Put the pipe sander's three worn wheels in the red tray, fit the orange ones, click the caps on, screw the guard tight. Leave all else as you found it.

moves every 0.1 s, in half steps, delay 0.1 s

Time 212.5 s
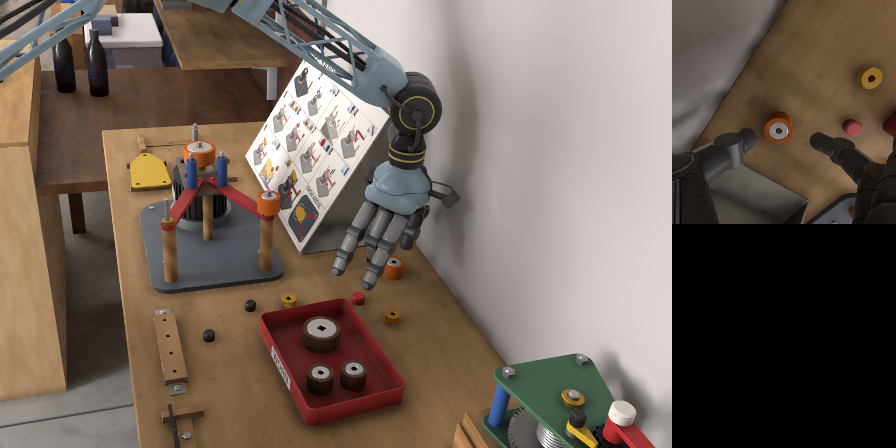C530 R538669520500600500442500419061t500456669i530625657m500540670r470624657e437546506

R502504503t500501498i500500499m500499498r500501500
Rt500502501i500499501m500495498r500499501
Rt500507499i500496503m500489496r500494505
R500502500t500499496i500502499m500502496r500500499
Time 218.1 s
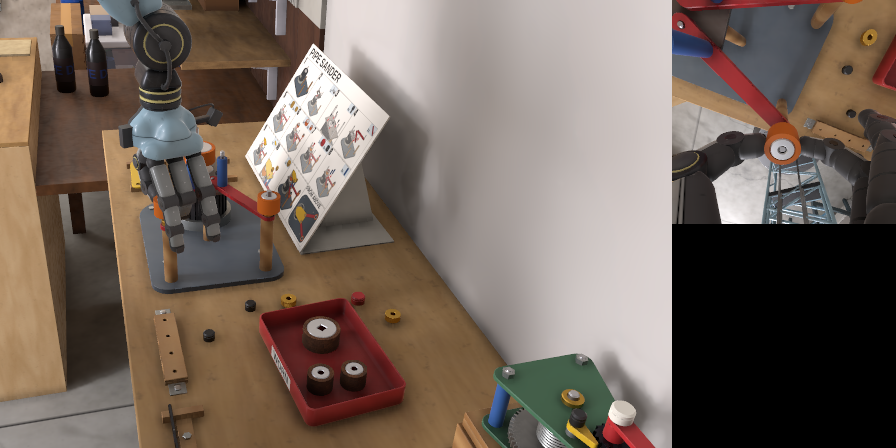C530 R444645500500600500563500422031t500470657i530595676m500525660r470595676e382484467

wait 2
Rt500508497m500485494
Rt500503499m500494498
Rt500499500m500499500
Rm500501500
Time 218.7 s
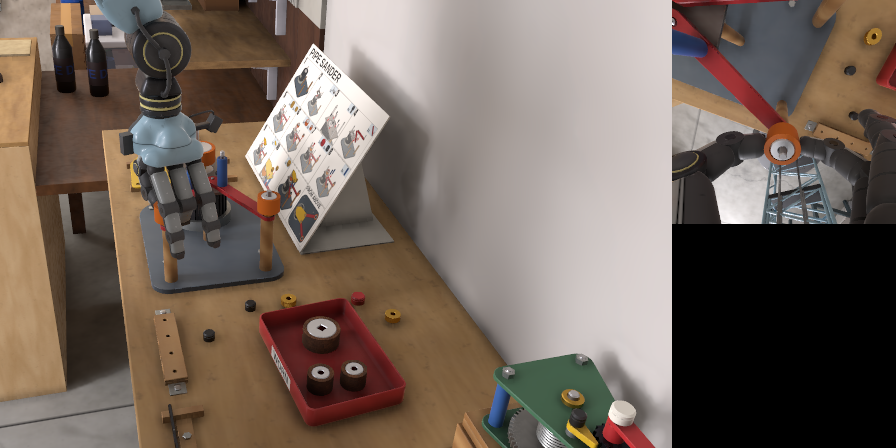C530 R444647501500600500563500422033t500469657i530595676m500525660r470595676e383484469

Rt500499500
R500498500m500501500
R500480500t500497500m500502500
R500460500t500493502i500510495m500508500r500510495
R500446500t500492503i500519489m500509500r500517491
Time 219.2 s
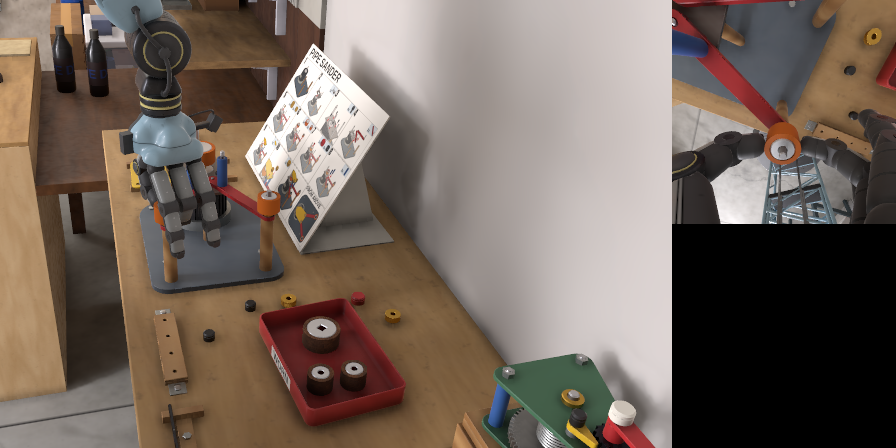C530 R444645501500600500563500422037t500468657i530595676m500528660r470595676e382484468

R502442496t500496502i500520488m500506500r500517491
R516450477500502500500t500499500i500519487m500502500r500516489
R531466453498504501500t500502499r500514490
R548500427498506501500i500508493r500511491
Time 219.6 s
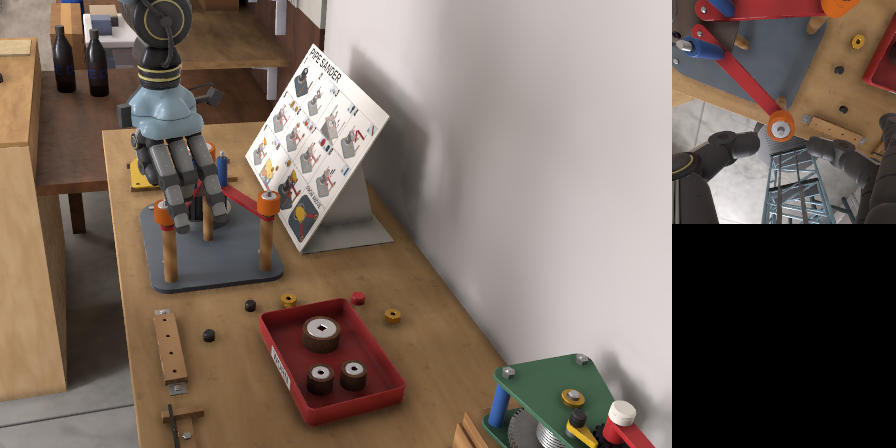C530 R445634499500600501563500422050t500462659i530615664m500535660r470612667e378480458

R557532416498508501500t500501499i500504496r500507494
R556558415500510500500i500503498r500502498
R552572422499512498500r500505496e564530549
R544580432499512498500r500505496e570538554
